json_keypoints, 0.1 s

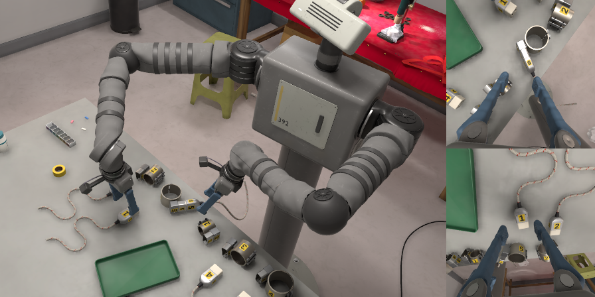R 473 -347 864, -16 2 -99, -13 -99 0, 63. L 309 -159 867, 16 -38 -91, -94 -33 -3, 58. Camera 1060 340 1956, -62 -38 -69, -59 80 8
{"right": {"points": [491.6, -349.4, 982.4, 478.2, -306.5, 863.7, 467.8, -388.5, 864.1]}, "left": {"points": [289.6, -113.1, 975.9, 272.6, -171.8, 865.6, 345.7, -145.8, 867.9]}}

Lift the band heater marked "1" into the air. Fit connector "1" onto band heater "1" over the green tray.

{"right": {"points": [501.4, -356.0, 982.4, 486.7, -313.3, 863.8, 477.9, -395.5, 864.1]}, "left": {"points": [312.0, -99.5, 978.2, 282.6, -150.5, 866.7, 359.6, -140.8, 869.0]}}
